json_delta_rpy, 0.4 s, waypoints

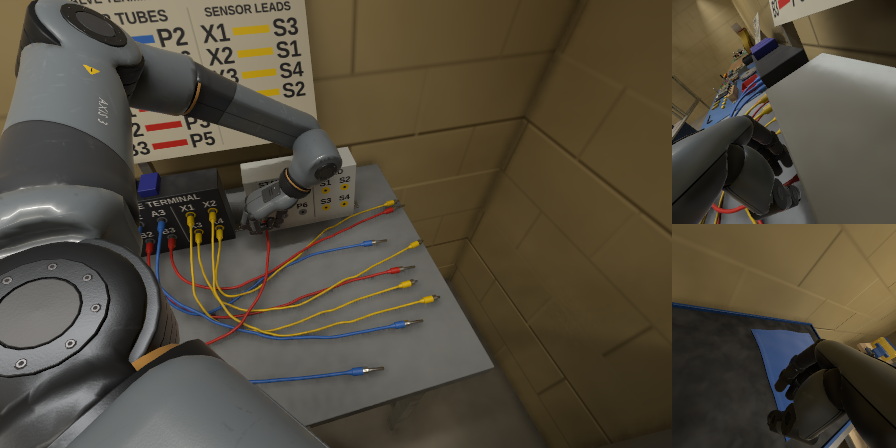R 348 -452 276, -1 1 -100, 3 -100 -1, 23, tips 17 27 123, 25 66 124, 6 66 125, -13 40 67. L 422 449 72, 2 12 -99, 78 -62 -6, 22, tips 17 -28 124, 25 -66 124, 6 -66 124, -13 -40 67. Base. Head 35 48. Camera 115 45 610, 55 38 -74, 57 -82 0

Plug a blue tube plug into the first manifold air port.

{"right": {"position": {"x": -0.2, "y": -0.2, "z": -0.1}, "thumb": {"thumb_x": -0.3, "thumb_y": 0.1, "thumb_z": 0.3}, "index": {"index_x": 0.1, "index_y": -0.1, "index_z": 0.0}, "middle": {"middle_x": 0.0, "middle_y": 0.7, "middle_z": -0.3}, "ring": {"ring_x": -0.4, "ring_y": 0.0, "ring_z": 0.1}}, "left": {"position": {"x": -2.7, "y": -38.8, "z": 18.7}, "rotation": {"roll": -0.8, "pitch": -0.1, "yaw": -13.8}, "thumb": {"thumb_x": -0.1, "thumb_y": -0.1, "thumb_z": 0.0}, "index": {"index_x": 0.4, "index_y": -0.1, "index_z": 0.0}, "middle": {"middle_x": 0.0, "middle_y": -0.5, "middle_z": 0.0}, "ring": {"ring_x": -0.1, "ring_y": -0.2, "ring_z": -0.2}}, "base": {"forward": 0.1, "left": 0.0, "turn_left": 0.0}, "head": {"pan": -0.1, "tilt": 0.0}}
